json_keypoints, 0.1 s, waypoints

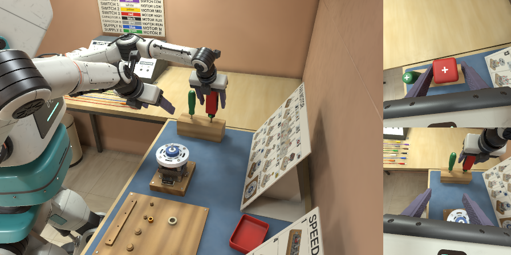R 442 88 242, 35 61 -71, 87 -50 0, 85. L 648 259 153, 21 46 -87, 91 -41 0, 75. Camera 482 -753 716, 7 83 -55, 100 -8 0
{"right": {"points": [400.2, 14.1, 327.2, 396.7, 114.1, 242.5, 488.1, 61.5, 242.4]}, "left": {"points": [622.8, 204.4, 257.2, 690.7, 239.7, 153.3, 604.3, 278.7, 153.3]}}

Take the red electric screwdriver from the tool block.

{"right": {"points": [399.2, 14.6, 327.5, 396.1, 114.0, 242.0, 487.3, 60.9, 242.2]}, "left": {"points": [623.2, 204.5, 257.3, 672.6, 247.4, 153.1, 622.8, 270.2, 153.2]}}
